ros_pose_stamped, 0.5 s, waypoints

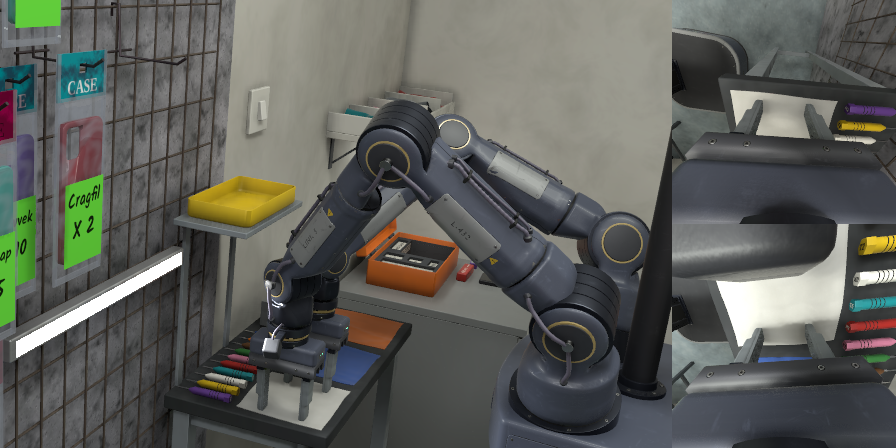R 490 94 14, 0 6 -100, 100 7 0, 60. L 482 204 14, 1 -5 -100, 100 8 0, 60. Base. Camera -66 1416 713, 36 -89 -28, -91 -40 10
right_pose: {position: {x: 0.4904, y: 0.0941, z: 0.0137}, orientation: {x: -0.681, y: -0.732, z: -0.020, w: 0.019}}
right_gripper: {position: 0.0597}
left_pose: {position: {x: 0.4819, y: 0.2044, z: 0.0138}, orientation: {x: 0.678, y: 0.735, z: -0.016, w: 0.019}}
left_gripper: {position: 0.0599}
base: {forward: 0.0000, left: 0.0000, turn_left: 0.000}

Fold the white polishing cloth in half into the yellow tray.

right_pose: {position: {x: 0.4906, y: 0.0935, z: 0.0120}, orientation: {x: -0.681, y: -0.732, z: -0.018, w: 0.020}}
right_gripper: {position: 0.0547}
left_pose: {position: {x: 0.4820, y: 0.2039, z: 0.0120}, orientation: {x: 0.681, y: 0.732, z: -0.018, w: 0.018}}
left_gripper: {position: 0.0549}
base: {forward: 0.0000, left: -0.0001, turn_left: 0.000}
